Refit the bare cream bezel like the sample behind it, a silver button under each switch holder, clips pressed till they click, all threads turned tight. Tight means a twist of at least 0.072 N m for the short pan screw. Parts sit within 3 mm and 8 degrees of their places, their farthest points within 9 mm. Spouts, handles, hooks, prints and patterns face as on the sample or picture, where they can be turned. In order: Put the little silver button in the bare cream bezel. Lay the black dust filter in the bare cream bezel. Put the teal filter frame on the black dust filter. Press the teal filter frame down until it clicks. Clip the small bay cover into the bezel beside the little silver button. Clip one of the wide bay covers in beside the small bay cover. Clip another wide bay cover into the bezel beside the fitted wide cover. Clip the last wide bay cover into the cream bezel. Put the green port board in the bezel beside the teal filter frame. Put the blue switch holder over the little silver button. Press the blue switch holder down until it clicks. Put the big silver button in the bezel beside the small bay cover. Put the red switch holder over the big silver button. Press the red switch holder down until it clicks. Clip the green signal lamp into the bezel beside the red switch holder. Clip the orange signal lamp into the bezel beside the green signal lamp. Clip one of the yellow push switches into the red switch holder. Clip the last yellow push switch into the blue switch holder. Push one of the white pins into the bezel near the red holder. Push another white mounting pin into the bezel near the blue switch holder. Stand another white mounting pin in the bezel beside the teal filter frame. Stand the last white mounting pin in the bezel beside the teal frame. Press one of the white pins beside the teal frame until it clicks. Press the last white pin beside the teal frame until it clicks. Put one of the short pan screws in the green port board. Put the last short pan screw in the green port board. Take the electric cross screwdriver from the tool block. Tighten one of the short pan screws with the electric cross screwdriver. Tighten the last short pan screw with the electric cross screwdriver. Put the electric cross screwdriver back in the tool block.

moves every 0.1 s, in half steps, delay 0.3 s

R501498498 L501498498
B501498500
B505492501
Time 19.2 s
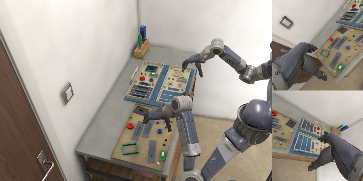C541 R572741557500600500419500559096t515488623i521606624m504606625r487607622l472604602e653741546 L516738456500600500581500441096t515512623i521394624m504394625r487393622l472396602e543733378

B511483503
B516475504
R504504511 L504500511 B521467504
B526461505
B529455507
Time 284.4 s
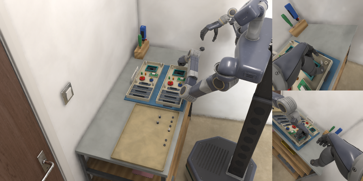C541 R620751666480597486402479500066t514506625i521587626m504587625r488588622l472589609e684766636 L580794643517597516557503418028t515484624i515427625m507456574r490460566l479461559e567767539

hold
L500510497t499502501m500500501r500500501l500500501
L500528497e500504494
L500538497
L500538497
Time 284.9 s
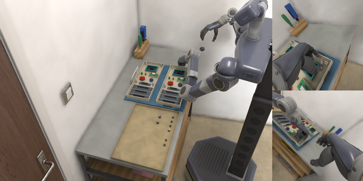C541 R620751666480597486402479500066t514506625i521587626m504587625r488588622l472589609e684766636 L580794643517597516556504418019t515477624i516431625m506456574r490460566l479461560e567767539

L503528497
L503512497
hold
Lt500495500i499504500
hold
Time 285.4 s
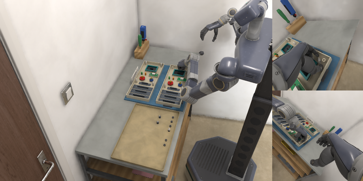C541 R620751666480597486402479500066t514506625i521587626m504587625r488588622l472589609e684766637 L580802643517597516556503418019t515477624i516429625m506456574r490460566l479461560e568769537

Li500505500
Lt500495500i500505500
hold
Lt500499500i500502500
Lt500494498i501507498m500500499r500500498l500500499
Lt501489497i502511497m500500497r500500497l501500497
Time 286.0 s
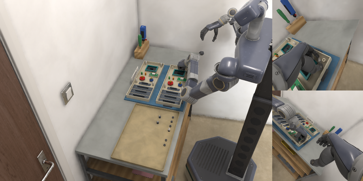C541 R620751665479597486402479500066t514506625i521587626m504587625r488588622l472589609e684766636 L580802643517597516556503418014t515474624i515434626m506456574r490460566l479461560e568769537

Lt501487496i502513496
Lt501486496i502513496m500500497r500500497l501499497
Lt501487497m500500497r500500497l501500497
Lt500496499i500503499m500500497r500500497
Lt500496499i500501500m500500497r500500497l500500498
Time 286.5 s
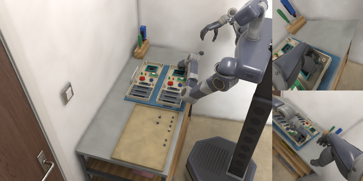C541 R620751666480597486402479500066t514506625i521587626m504587625r488588622l472589609e684766637 L580802643517597516556503418011t515472624i515436625m507456572r490460564l479461558e568769537

L498494499t500496499
L498484499500498500500t500499500i500498501m500500501r500500501l500499500
L500474500499494502500t499503501i499492502m500501504r499499503l500500503
L503476500495486503500t499506502i498489503m500500505r500500504
L504484498492476504500t499507502m500500505r500501503
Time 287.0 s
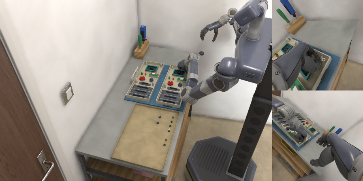C541 R620751665480597486402479500066t514506625i521587626m504587625r488588622l472589609e684766637 L580802643517597516556503418000t516463622i517448622m507456568r491460560l479461554e568769537

L503492500487470502500m500500502r500500502l500500502
L499494502487466502500m499500501r500500502
L498496506487466502500l500500502
L498498506487466502500
L498498506486468501500r500500501
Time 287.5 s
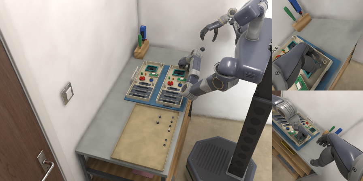C541 R620751666480597486402479500066t514506625i521587626m504587625r488588622l472589609e684766637 L580798643513598512569500428007t515469624i515437625m507456574r490460564l479461557e570766544

L498498506487468500500
L496498507488468498500
L498500506488468498500
L497498503490474499500
L499498502493482499500
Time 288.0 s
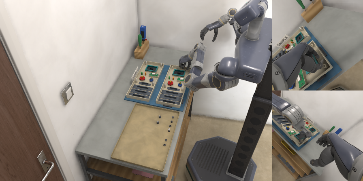C541 R620751666480597486402479500066t514506625i521587626m504587625r488588622l472589609e684766637 L579797645509600503588493454008t515470624i515437625m506456574r490460566l479461559e576758556

hold
L501498498500498500500
hold
hold
L500500494510508501500
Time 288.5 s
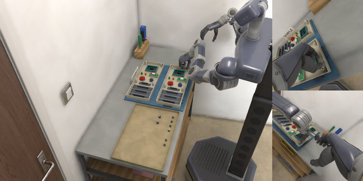C541 R620751666480597486402479500066t514506625i521587626m504587625r488588622l472589609e684766637 L578797647510599497596489473008t515470624i515437625m506456574r490460566l479461559e582751564

L499502492520516501500
L499502489526520501500e464544449
L500500487526520501500e467540449
L502502488525518498500
L501502490524520497500
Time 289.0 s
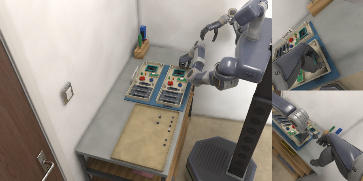C541 R620751666479597486402479500066t514506625i521587626m504587625r488588622l472589609e684766637 L578798647510599504594492467008t515470624i515437625m506456574r490460566l479461559e579756559

L501502490524520497500
L501502490525520495500
L498502490525518495500
L498502490524516494500
L501500493514510496500
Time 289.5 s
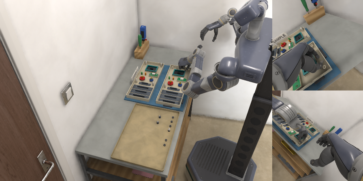C541 R620751666479597486402479500066t514506625i521587626m504587625r488588622l472589609e684766636 L578798645514596524586500449008t515470624i515437625m506456574r490460566l479461559e572767544

hold
hold
L501500498500500500500
hold
L501506498
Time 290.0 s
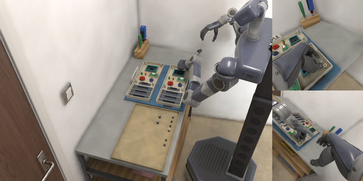C541 R620751665480597486402479500066t514506625i521587626m504587625r488588622l472589609e684766636 L578799644521590537580505440008t515470624i515437625m506456574r490460566l479461559e571773534

L503514500
L506516500
L506514500t500497500i500503500
L504508498t500496500i500504500
L504502498i501504500
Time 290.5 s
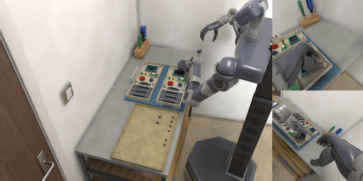C541 R620751665480597486402479500066t514506625i521587626m504587625r488588622l472589609e684766636 L579800644522590537580505440008t515470624i515437625m506456574r490460566l479461559e572773534

L503502497t501497500i501504500
Lt501497500i500501500
Lt501498500i500503499
Lt501494498i501507497m501500497r500500497l500500498
L501500498t501494498i501508497l501500497
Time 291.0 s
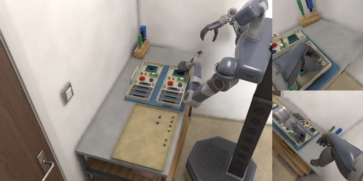C541 R620751665479597486402479500066t514506625i521587626m504587625r488588622l472589609e684766636 L580802644522590537580505440003t514466624i516440626m506456574r490460566l479461559e572774534

L500492497i501507498m500500497r500500497
L500480497m500500497r500500497l501499498
L498466496i501506499m500500497r500500497l500500498
L498460493m500500497r500500497l500500498
L498472493
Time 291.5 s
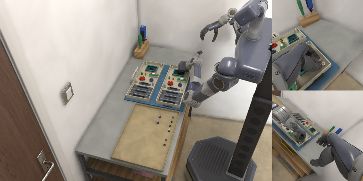C541 R620751666480597486402479500066t514506625i521587626m504587625r488588622l472589609e684766636 L580802644522591537580505440001t514465624i516442625m507456571r490460563l479461557e572774534

Lt500496499i500503499m500500497r500499498l500499498
L500498497i500503499m500500497
Lt500501502i500500502m500500508r499500507l500501506
Lt500501502
Lt500499501i500502500
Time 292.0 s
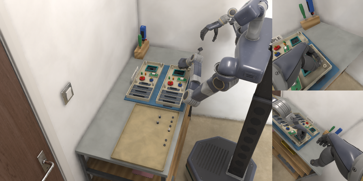C541 R620751665480597486402479500066t514506625i521587626m504587625r488588622l472589609e684766636 L579795644522590537580505440000t515460623i517447624m506456567r491460559l479460554e571773534

Lt500496500i500503499m500500502
Lt500497499i500504499
Lt501493497i502508497m500500497r500499498l500500498
Lt501496498i501506498m500500497r500500497l501500497
Lm500500497
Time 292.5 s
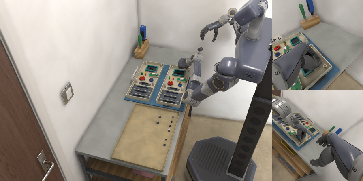C541 R620751666480597486402479500066t514506625i521587626m504587625r488588622l472589609e684766636 L579795644522591537580505440000t515461624i517448625m506456575r490460566l479461560e571773534

Lm500500497r500500497l501499497
L498502499498494499500t500497499i500503499l500500499
L497508500494484500500t500502500i499497500m500500501r500500501l500500501
L496512502493478499500t500508500i499490500m500500504
L496514502491476498500t500509500i498488500m500500504l500500503
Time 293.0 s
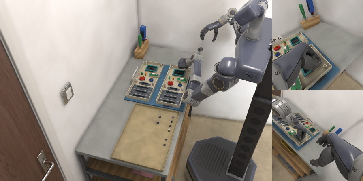C541 R620751666480597486402479500066t514506625i521587626m504587625r488588622l472589609e684766636 L579795644522591537580505440000t515460624i517449625m506456571r490460563l479461557e571773534

L497510500493480499500r500500502l500500502
L498504499r500500502
Li500498500
hold
hold
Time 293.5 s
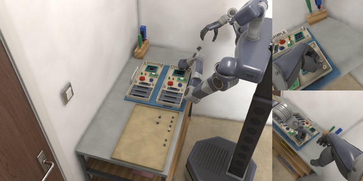C541 R620751666480597486402479500066t514506625i521587626m504587625r488588622l472589609e684766636 L578798644516593534589501455006t515469624i515438625m507456574r490460564l478461559e574770540

hold
L503506500
L503514503
L503516503
L504514501
L503508500
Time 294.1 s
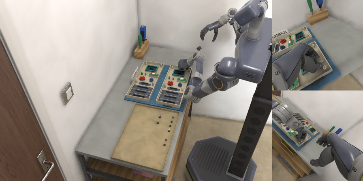C541 R620751666480597486402479500066t514506625i521587626m504587625r488588622l472589609e684766636 L578799645516593534590501456008t515470624i515436625m507456574r490460566l478461559e574770540

Lt501502501
hold
Lt501499501i500504500
Lt501497500
Lt501496500i500505500
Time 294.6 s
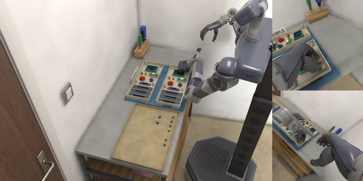C541 R620751665480597486402479500066t514506625i521587626m504587625r488588622l472589609e684766636 L578802645516593534590501456007t514468624i515436625m507456574r490460566l478461559e575771540

Lt501496500i501505500
L500500497500500500500t500497500i500505500
Lt500499500i500502500
L500500497t501495499i501506498m500500499r500500499l501500499
Lt500494498i501507497m500500497r500500497l501500497
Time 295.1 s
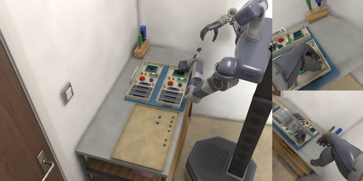C541 R620751666479597486402479500066t514506625i521587626m504587625r488588622l472589609e684766636 L578802646516593534590501455002t515465624i516441626m507456574r490460566l478461559e575771541

Lt500491497i501509497
Li501508498m500500497r500500497
Lt501492498m500500497r500500497l500500498
Lt501493498m500500497l500500498
Lt501494498i501508497m500500497r500499497l500499498
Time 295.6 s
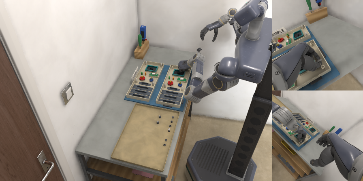C541 R620751666480597486402479500066t514506625i521587626m504587625r488588622l472589609e684766636 L578802645516593534590501455000t515464624i516443625m507456572r490460563l479461557e575771541

L501498498t501493498m500500497l500499498
L501488498t501494499i501507498m500500497
L503476500t501495499i501505499m500500499r500498499
L502460501r500499500l500500501
L500454500m500500502r500500501
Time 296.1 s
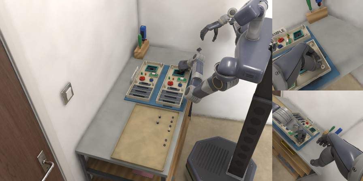C541 R620751666480597486402479500066t514506625i521587626m504587625r488588622l472589609e684766636 L578802646516593534590501455000t515464624i516443626m507456567r490460559l479460554e575771541

L501468498
hold
hold
hold
L493482489500502500500
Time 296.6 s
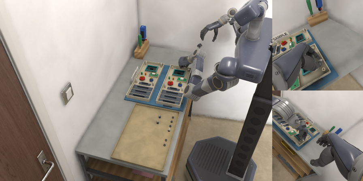C541 R620751666480597486402479500066t514506625i521587626m504587625r488588622l472589609e684766636 L578794646516593534590501456000t515464624i516443626m507456567r490459560l478460554e574769543

L484466476500504500500
L466466450500508500500e474512462
L448474428500512500500e474522438
L439482414500512500500e482530422
L436490412500514500500
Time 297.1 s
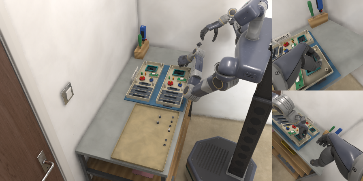C541 R620751666479597486402479500066t514506625i521587626m504587625r488588622l472589609e684766636 L576789643517593534588501453000t515464624i516443626m507456568r490459560l478460554e572769542

L436496412500514500500
L436498412500514500500t502493498i501506498
L436500409498514499500t502492498i501508498m500500499r500499499
L436500409500516500500m500500498l501500499
L434500410500516500500t501492498i501509497r500499498
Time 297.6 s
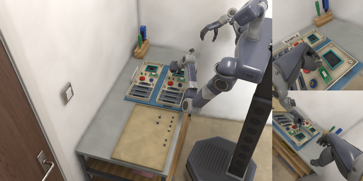C541 R620751665479597486402479500066t514506625i521587626m504587625r488588622l472589609e684766636 L559786620521593531582501443000t515464624i516443626m507456568r490459560l478460554e569777521

L434498410500514500500m500500498l500499498e513508453
L436498412500514500500i501508497
L437500410499514502500
L436500409499516502500
L434500410500516500500
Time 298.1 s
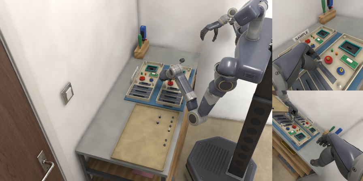C541 R620751666479597486402479500066t514506625i521587626m504587625r488588622l472589609e684766636 L541786596525592529574501432000t515464625i516444626m507456565r490458558l478459553e575782505

L434500410498514499500
L434500410498514499500
L436500409500514500500
L437500410500514500500e465480468
L437506413499516502500
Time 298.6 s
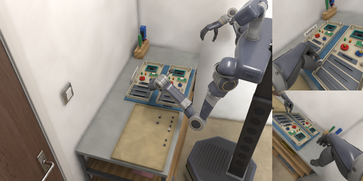C541 R620751666479597486402479500066t514506625i521587626m504587625r488588622l472589609e684766636 L523786572529593524564500423000t515464625i516444626m507456565r490458558l478459552e575782497

L437518413499516502500
L445538422500514500500t502491497
L456556437500512500500
L474560462500510500500
L490554484
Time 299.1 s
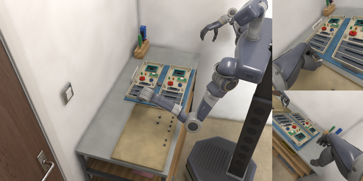C541 R620751665479597486402479500066t514506625i521587626m504587625r488588622l472589609e684766636 L505789548532593520552501415000t515464625i516444626m507456565r490458558l478459552e566776490

L500538497499502502500
L502520501
L503508500
L501506498
hold
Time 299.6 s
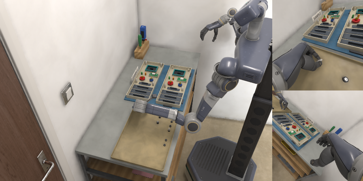C541 R620751665480597486402479500066t514506625i521587626m504587625r488588622l472589609e684766636 L500803541533593518547501412000t516464624i516443626m507456565r490458558l478459552e565775488

hold
hold
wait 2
L503500500
hold
hold
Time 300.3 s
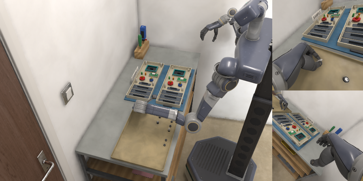C541 R620751665480597486402479500066t514506625i521587626m504587625r488588622l472589609e684766636 L500804541533593518547500412000t516464624i516443626m507456565r490458558l478459552e565776488

Lt500494498i501506498
Lt500498499i500502499
Lt500501500i500499500
Lt501502500i500498500
Lt501503500i500497500
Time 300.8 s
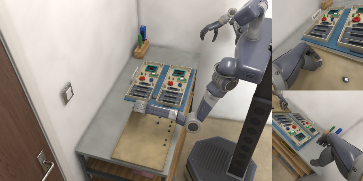C541 R620751665480597486402479500066t514506625i521587626m504587625r488588622l472589609e684766636 L501804542533593518547500412000t515464624i516443626m507456565r490458558l478459552e565776488

Lt500504500i499496500
L500500500t499505500i499493500m500501503r500502503l500501502
Li499495500m500502504r500503504l501503503
Lm499500507r500501506l501503504
Ll501502503
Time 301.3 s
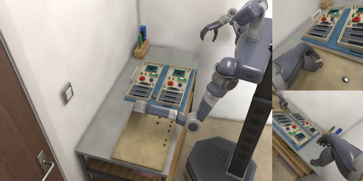C541 R620751665480597486402479500066t514506625i521587626m504587625r488588622l472589609e684766636 L501804542533593518547500412006t516469624i515439626m507456565r490458558l478459552e565776488

Lr500499503
Lm500500502r500500502l500500502
Lm500500502r500500502
hold
Ll500499501
hold
L503498497498500506500
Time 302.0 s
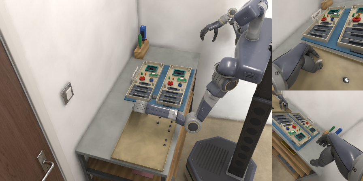C541 R620751665480597486402479500066t514506625i521587626m504587625r488588622l472589609e684766636 L500804542533593518547500412011t515471624i515435626m506457574r490460566l479462558e565776488

L504496498494502513500l500500501
L507494501489502522500
L506494502487502528500
L506494502485502530500
L507494501484500531500
L507494501484500531500
